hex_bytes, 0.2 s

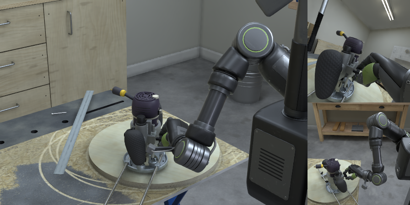R 31 674 1226, -38 72 59, 18 -56 81, 7, tips 16 34 113, 19 65 113, 6 50 66, -12 46 60, -25 44 54. Camera 1612, 0 42 91, 100 -1 0

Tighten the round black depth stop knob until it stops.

7F680980695D7F58C7FFF800800800800800800800800800800800800800800800
